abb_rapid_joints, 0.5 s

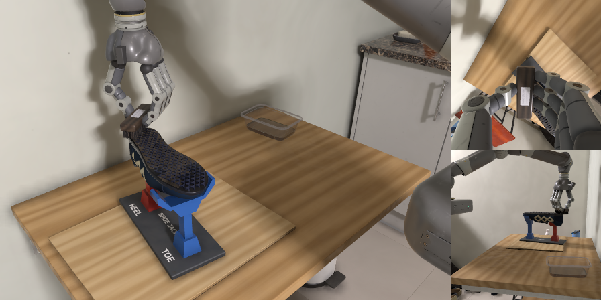R joints -39 53 -32 59 1 88 124, 707 281 238, 0 1 -100, -76 -65 0, 28, tips 0 -28 175, 30 23 178, 0 24 177, -30 24 177. Torso joints 782. Base. Camera -43 613 588, 70 -52 -49, -60 -80 -1
MoveAbsJ [-38.9,53.5,-32.1,59.3,1.3,87.8,123.8], vmax, fine, tool0;
g_MoveTo 27.8;
Set_thumb [0.0,-27.6,175.5];
Set_index [30.3,23.1,177.6];
Set_middle [0.0,23.5,177.4];
Set_ring [-30.3,24.3,177.1];
Set_torso [782.0];
Set_base [0.0,0.0,0.0];

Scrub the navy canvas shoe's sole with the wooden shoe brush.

MoveAbsJ [-54.9,37.0,-35.3,90.4,4.1,70.2,132.8], vmax, fine, tool0;
g_MoveTo 13.0;
Set_thumb [0.0,-5.1,167.2];
Set_index [30.3,9.8,173.1];
Set_middle [0.0,9.3,172.9];
Set_ring [-30.3,12.1,172.9];
Set_base [0.2,0.0,0.0];
